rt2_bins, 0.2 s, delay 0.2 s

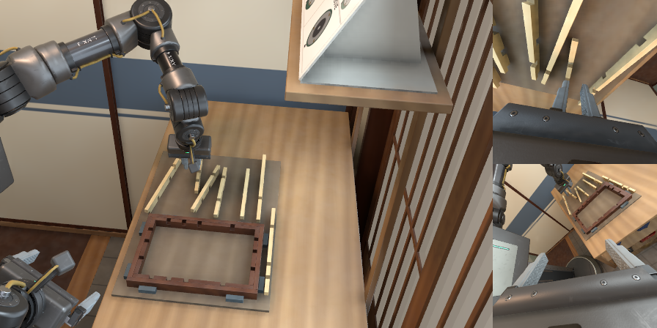R 481 -71 1113, -23 78 -59, 93 -1 -38, 110. L 378 544 863, -14 34 -93, -92 -38 0, 22. Base. Camera 953 -467 1804, -29 72 -63, 92 40 3

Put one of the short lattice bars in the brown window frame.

0 128 128 128 128 128 128 0 129 133 128 128 128 129 203 128 128 128
